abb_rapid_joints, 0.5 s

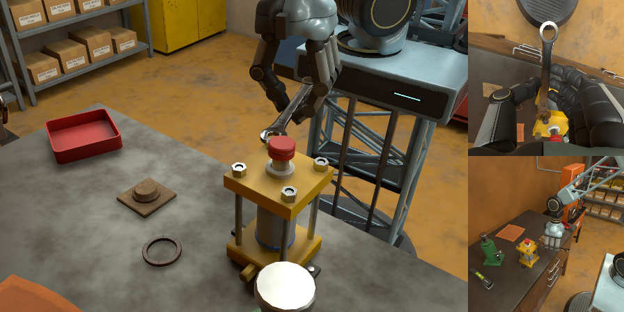R joints 37 1 41 132 5 48 -103, 468 50 1071, -2 7 -100, -23 97 8, 11, tips 0 -20 176, 30 15 178, 0 14 178, -30 14 178. Torso joints 491. Base. Camera 1010 342 1398, -65 -49 -58, -61 79 0
MoveAbsJ [37.1,0.6,41.4,132.5,5.3,47.9,-102.7], vmax, fine, tool0;
g_MoveTo 11.5;
Set_thumb [0.0,-20.3,175.6];
Set_index [30.3,15.1,177.7];
Set_middle [0.0,14.5,178.2];
Set_ring [-30.3,14.3,178.3];
Set_torso [491.3];
Set_base [0.0,0.0,0.0];

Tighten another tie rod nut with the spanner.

MoveAbsJ [36.7,1.5,41.6,131.7,4.5,47.9,-101.6], vmax, fine, tool0;
g_MoveTo 0.2;
Set_thumb [0.0,3.5,164.9];
Set_index [30.3,5.1,173.8];
Set_middle [0.0,-0.4,172.3];
Set_ring [-30.3,1.8,173.2];
